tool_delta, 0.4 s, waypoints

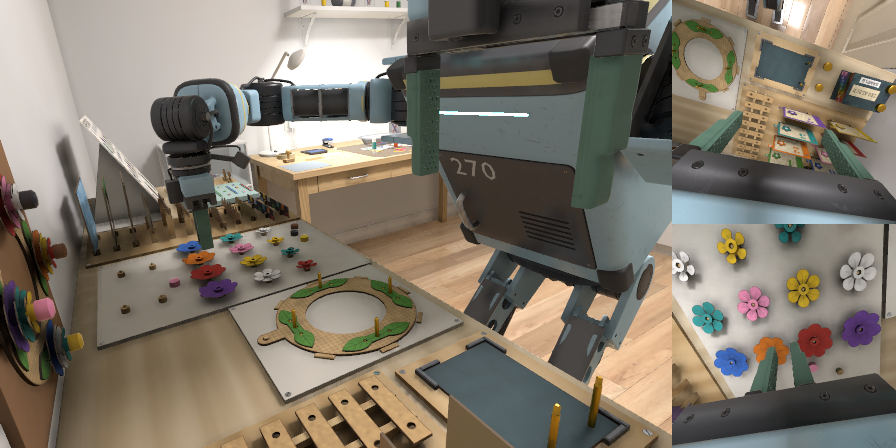R -248 244 665, 1 100 0, 44 0 -90, 19. L 98 58 258, 0 100 0, 55 0 -84, 110. Base. Camera 298, -2 33 94, 100 7 0

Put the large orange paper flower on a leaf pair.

R485478514500500495500 L500500500 B500500500
